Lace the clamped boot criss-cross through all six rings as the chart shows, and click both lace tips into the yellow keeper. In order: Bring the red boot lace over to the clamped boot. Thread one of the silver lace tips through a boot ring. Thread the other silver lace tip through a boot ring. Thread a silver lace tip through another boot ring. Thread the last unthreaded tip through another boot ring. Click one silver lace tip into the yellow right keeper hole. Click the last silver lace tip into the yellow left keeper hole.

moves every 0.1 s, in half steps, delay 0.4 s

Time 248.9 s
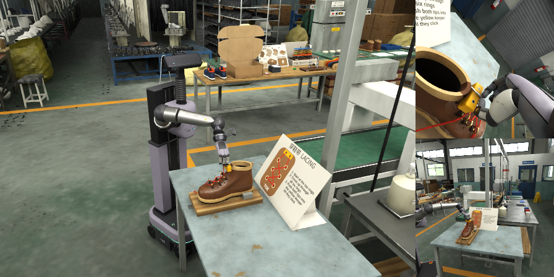C526 R515691566500600500519500402000t515531590i515546592m506536562r492533555e439644616

Ri501496497r500500498
Rm500500497
Rm500500497r500500498
Rr500500498
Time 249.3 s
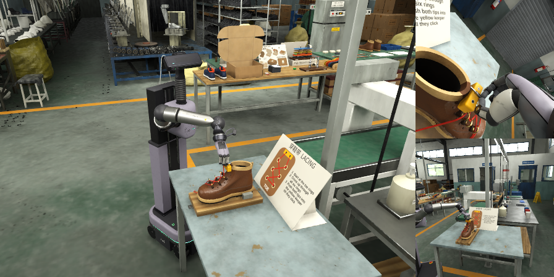C526 R515691566500600500518500402000t515532591i516545593m506536562r492533555e439644616

Rm500500498
Rr500501499
Rr500501499
hold
R502496504t500503499i501495498
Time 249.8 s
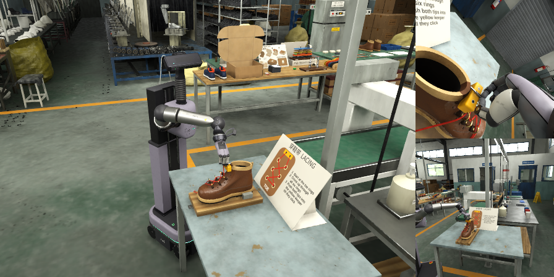C526 R515691566500600500518500402000t515532590i516545592m506536558r492534552e439644616

R502486504500498496500t501507497i502492496
R502474501503496488500t501510495i502489493m500501498r500501498
R499462495508492467500m500500497r500500498
R497454489513488447500t501510495r500500498
R488452481518484429500t501507497i500492495m500500498r500500498e399548474
R485450479520482421500t501504498i500494496m500501498
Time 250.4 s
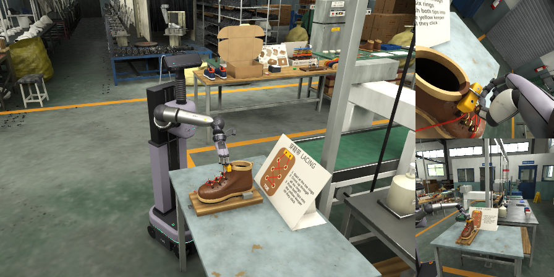C526 R514690565502600501519500402000t515533590i520543593m506537557r492535551e437644615

R487436483518486429500t502504498i501494496
R492420490515492441500t502506497i502493495r499501499
R496404500512496453500i502492495
R497394505511498462500
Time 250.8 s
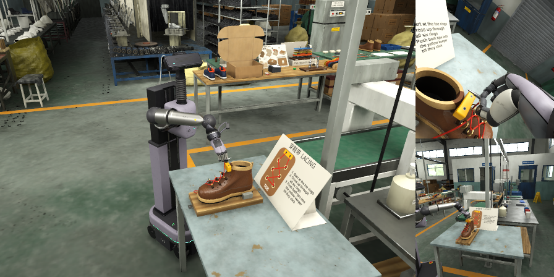C526 R515683563534594510527501404000t513533590i516544593m506537554r492535548e424649612

R498390508511498467500
R498390511510500469500
R498390511510500469500t502505498i501494496m500500499
R500390512510500469500e500492504
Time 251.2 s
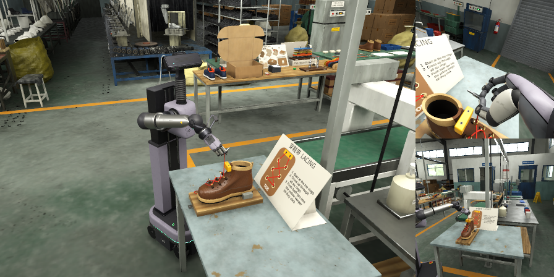C526 R514669562559579519530500405000t514533590i517544593m506538553r491536547e417652612

R500390512510500469500e503492502
R500390512510500469500
R500390512510500469500i501493495
R500396512509500470500t502506497
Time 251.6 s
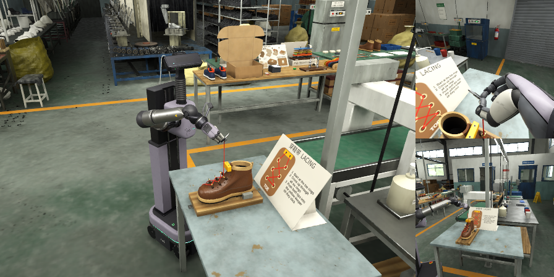C526 R514651564571567523531500405000t513533590i516544593m506538553r491536547e416650613

R501422510506500478500i502492495
R500456507t502507496i502491494
R500482504501500494500t502508496i502490493
Rt503510495
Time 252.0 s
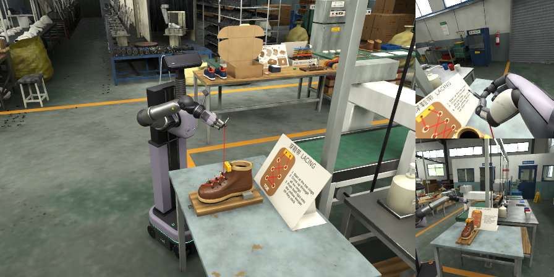C526 R515634565581552526531500405000t513533590i516544593m506538552r491536547e417648614

Ri503489492
R501498503i502489492
hold
hold
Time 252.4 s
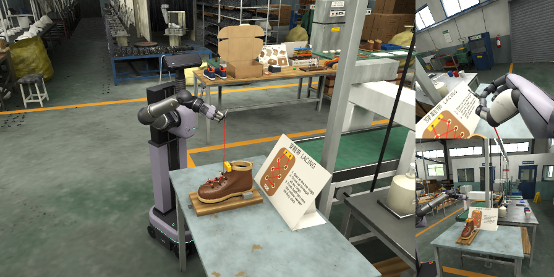C526 R515628566584547527531500405000t514533590i516544593m506538552r491536547e418647614

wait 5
R505536484493494519500
R511572467484488537500t502508496i502491493
R515604453479484550500t502507496i502492494
R517614449476484555500t502506497i502492495
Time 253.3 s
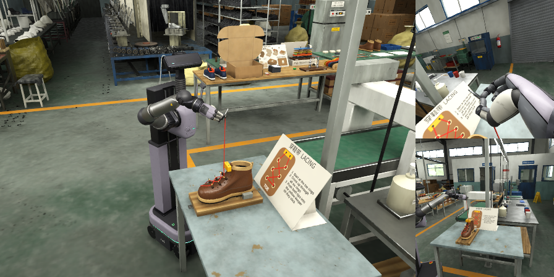C526 R515628566584547527531500405000t513533590i516544593m506538552r491536547e418647614

R516618451475482560500e575512492
R514618454475482560500i502493495
R510612471473480561500t502506498
R507602492469480558500t502505498
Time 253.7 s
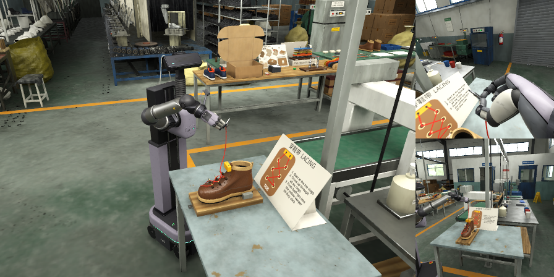C526 R516643559569567527537499407000t513533590i516544593m506538552r491536547e425647613

R500590519465476558500i499494496
R495578539462474559500
R491574553462472559500
R491568558464474555500e482488506
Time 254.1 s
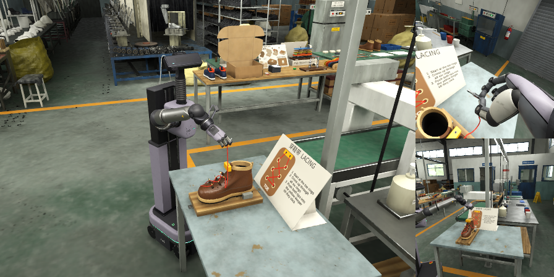C526 R517662553541589521547499412000t515533590i519543592m506538552r491536547e435649612

R493548547473480540500
R495526527
R497510512
hold
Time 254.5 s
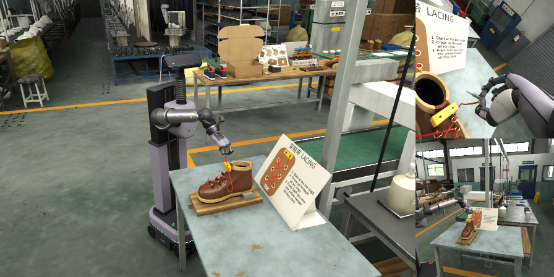C526 R515675559509599505560499420000t514533590i518543592m506538552r491536547e434647613

hold
hold
hold
hold
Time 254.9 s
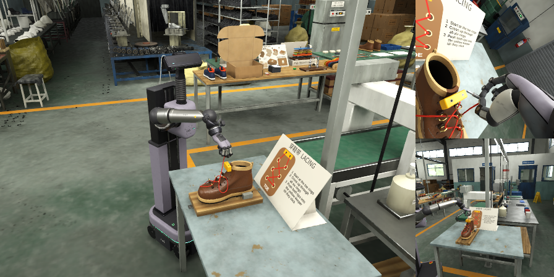C526 R514678562499600499564500423000t514533590i518543592m506538552r491536547e433647613

hold
hold
hold
hold
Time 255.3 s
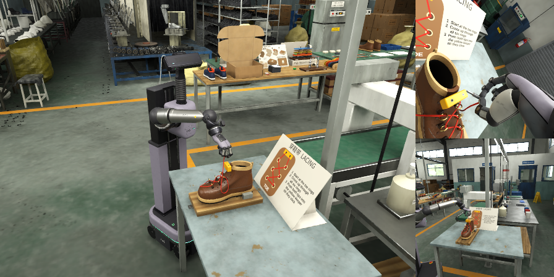C526 R514678562499600499564500423000t514533590i518543592m506538552r491536547e433647613

hold
hold
hold
hold
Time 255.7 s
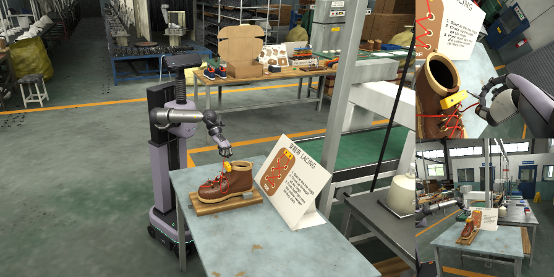C526 R514678562499600499564500423000t514533590i518543592m506538552r491536547e433647613

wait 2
R506496506479500515500
R511496509461502530500
R514496511445504541500
R516496512437504546500
R514498511436504548500e553468532
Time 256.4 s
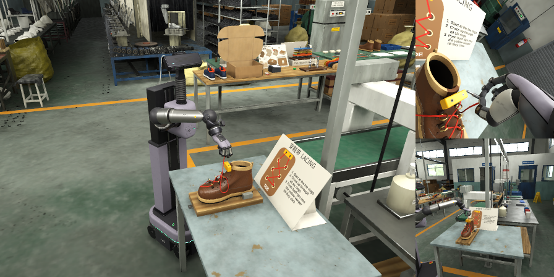C526 R514678562499600499564500423000t514533590i518543592m506538552r491536547e433646613

R513498510436504548500e558474531
R514498508436504548500e565480532
R515500509436504548500e570484535
R515502509436504548500e574490536
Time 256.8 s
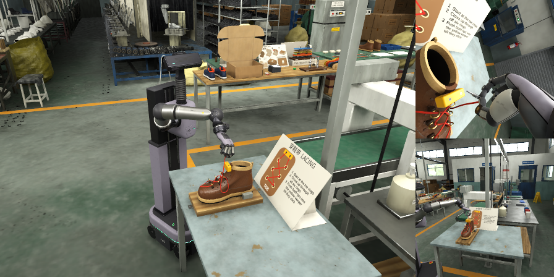C526 R516678562477593471564492423000t514533590i518543592m506538552r491536547e440640618

R515502509435504549500e575498534
R514504508435504549500
R512506507437502546500
R510510506447502538500
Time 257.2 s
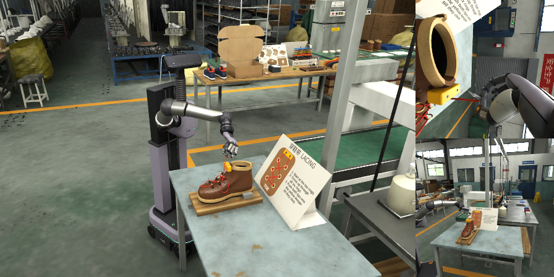C526 R517678562454569443565483426000t514533590i518543592m506538552r491536547e451637623

R509514505459502529500
R505510503475502518500
R502506504
R501500503495500504500
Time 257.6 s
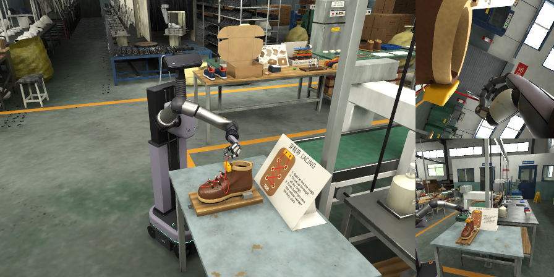C526 R518678562439531427569476432000t514533590i518543592m506538552r491536547e462639628

hold
hold
hold
hold
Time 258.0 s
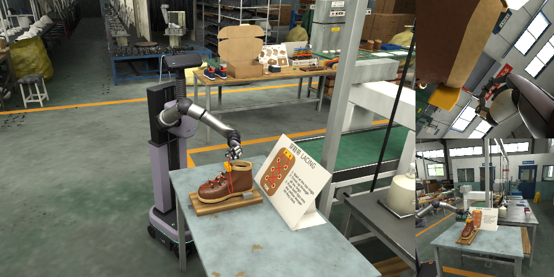C526 R519679563436515424571473435000t514533590i518543592m506538552r491536547e467641630

hold
hold
hold
hold
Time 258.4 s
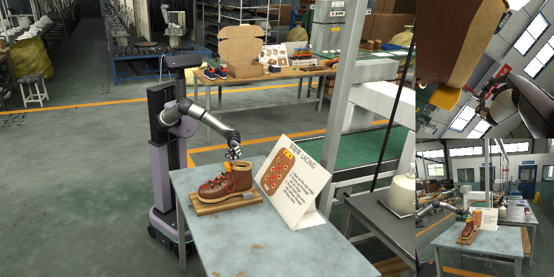C526 R519679563437514424572474435000t514533590i518543592m506538552r491536547e467641630

hold
hold
hold
hold
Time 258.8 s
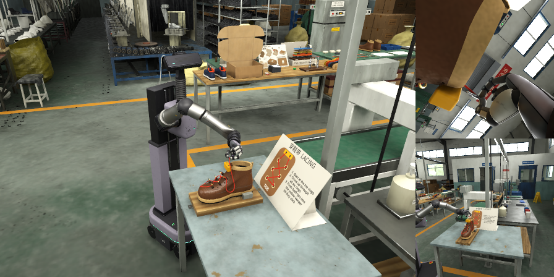C526 R519679563437514424572474435000t514533590i518543592m506538552r491536547e467641630

hold
hold
R498506503494500499500
R498512503489502498500
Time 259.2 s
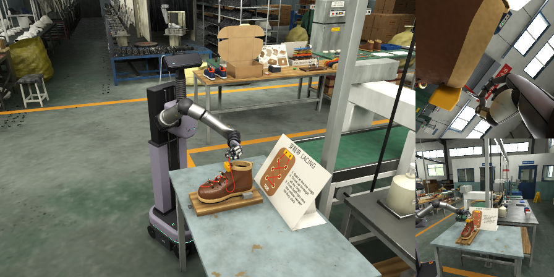C526 R519679563437514424572474435000t514533590i518543592m506538552r491536547e467641630

R498516503489502498500t501504498m500500501
R499514502i499495497
R499510502500500500500
R499508502509500501500
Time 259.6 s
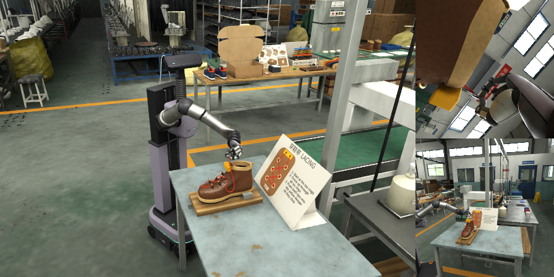C526 R519679563437513424571472436000t514533590i518543592m506538552r491536547e467641630

R499504502522498502500i499495497
R499502502535496500500m500500501r500500501
R499500502544496501500e461486483
R499498502547494500500
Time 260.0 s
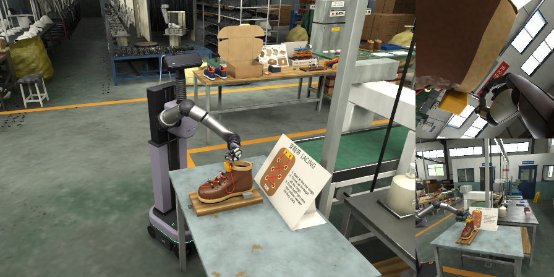C526 R519682563436511424571470436000t514533590i518543592m506538553r491536547e468642630

R500498500548494501500t502503499
R500498500547494500500t502502499i500497497m500500501r501499501
R502498501533494499500m500499502r501499502
R502498501519496500500
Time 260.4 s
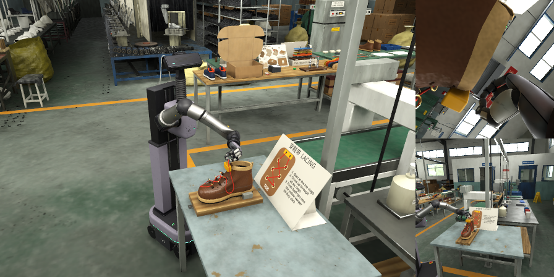C526 R519683563437525426572483433000t513533590i516543592m506538554r491536548e463640628

Ri501496498m500500502
hold
hold
Rr500500501
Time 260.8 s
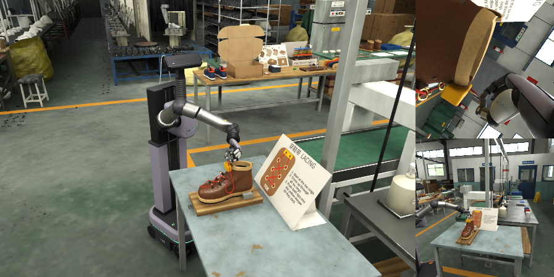C526 R519683562439541432574498433000t513533590i516544592m506537555r492535549e459639626

Rt502504498i501495497m500500501
Rt502508496i501491494
Rt503509496
R499506502t502510495i501491493
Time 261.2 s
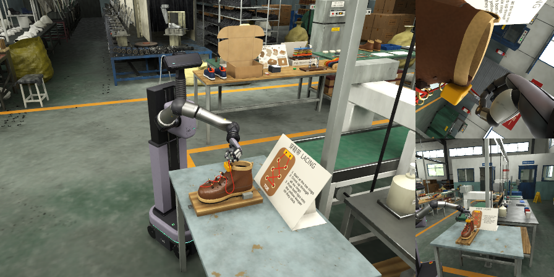C526 R519683562440542432575500433000t513532590i516543592m506537557r492535550e459639626

R499512502t502510495i500490493
R498518503t502510494i501489492
R499520502t503511494m500500499
R499522502i502488492r500500499
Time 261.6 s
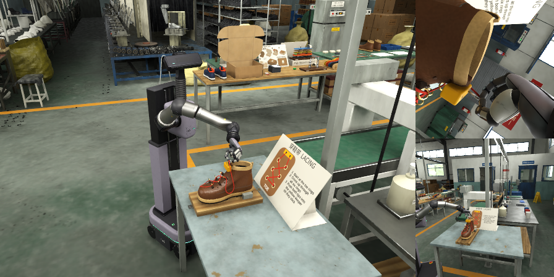C526 R519683562440542432575500433000t514533590i517543592m506537557r492535551e459639626

R499524502t504512493i503488491
Ri503487491
R498522499t505513492i503487490
R498520499i503486490
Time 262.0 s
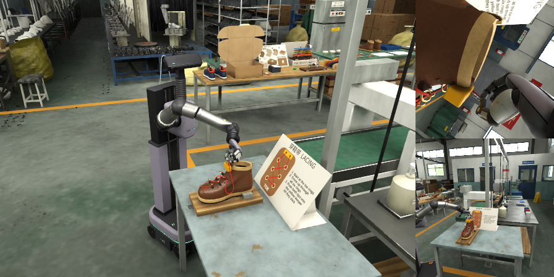C526 R519685563440542432575499433000t512533590i516543592m506537557r492535551e459640625

Rt507514492m500500499
Ri503485489
Rt507514491i503485488r500500499
Rt507515491i503484488
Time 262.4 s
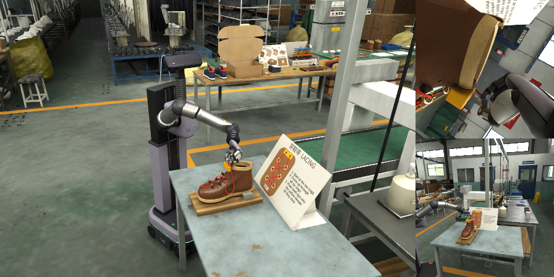C526 R519686563440542432575499433000t510534589i516543592m506537557r492535550e460640625

Ri503483487m500500499
Rt508516490i504483486
R497506501r500501499
R497500501t507515491i503484488m500500498
R497494501t507511494i503487491r499501498
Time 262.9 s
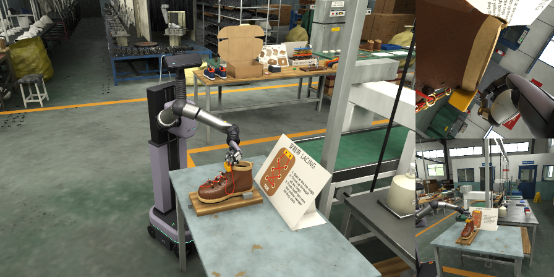C526 R519687562440542432575499433000t510535589i516543592m506537555r492535549e460640625

R497492501t506509496i502489493
Rt506507497i502491494
R496496502t505506497i501492495
R496500502t504506497i501493495
Rt504505497i501494496
hold
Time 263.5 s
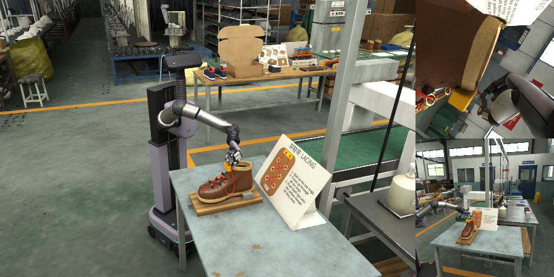C526 R519686562440542432575500433000t511534590i516543592m506537553r491536547e460640625

Rt503504498i498495497
Ri499495497r500500501
Rm500500501
R497502501
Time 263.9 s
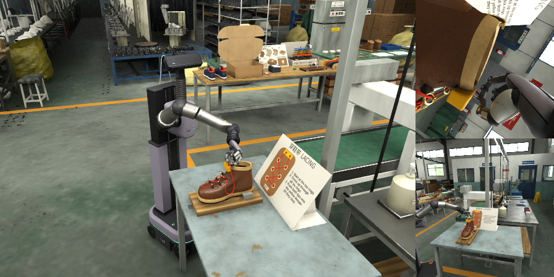C526 R519686563440542432575500433000t512533590i518543592m506537553r491536547e460640625

hold
Rr501499501
hold
Rt503503499i501495498m500500501
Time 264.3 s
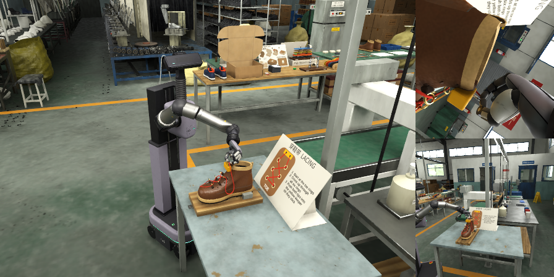C526 R519686563440542432575500433000t512533590i516543592m506537554r491536548e460640625

Rt503500499i500500499m500499502r500499502
Rt503496500i499506500m499499506r500499505
Rt503493501i499509500m499500504r500498506
Rt503493501i499509500m500500503r500500505
Rm500500502r500500503
Rt500498500i500502500m500500502
Rm500500503
hold
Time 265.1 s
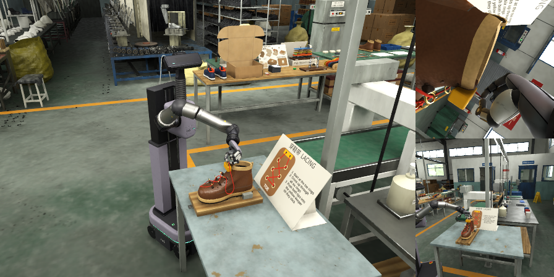C526 R519687562440542433574500433002t514529591i515550592m505536559r492534554e459640625

hold
R501494503
R501484503
R501474503
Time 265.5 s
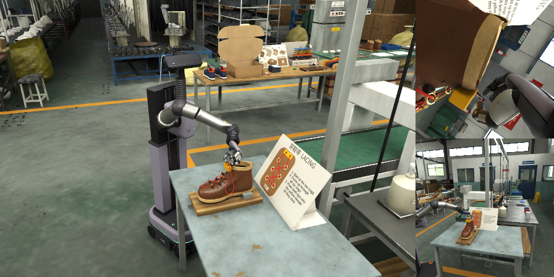C526 R519687562440542432575500433007t515525591i515553592m505536561r492534556e460640625

R501466503e493494500
R499464502
R499472502500502500500
hold
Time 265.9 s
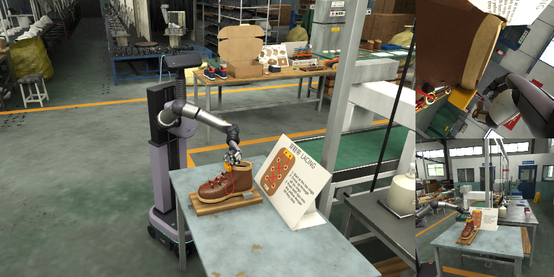C526 R519686562440542432575500433007t514525591i515553592m505536562r492534556e459639626

hold
hold
hold
hold
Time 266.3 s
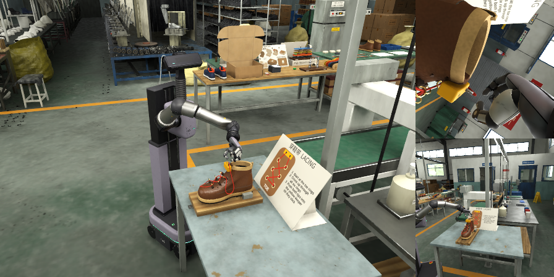C526 R519681562439542433574500433007t514525591i515553592m505536562r492534556e458639626

R485482547518492485500
R473470591537486471500
R465466624553480459500e374458491
R469480628558478455500e374478484
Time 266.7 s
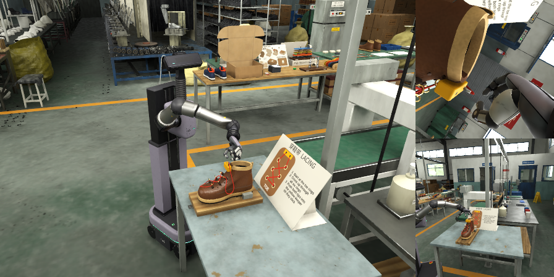C526 R519680562439542433574500433007t514525591i515553592m505536562r492534556e458639626

R489524610557478460500e404506472
R513570587556480466500e441528466
R527606570553480471500e471544459
R536628560552480473500e485556456
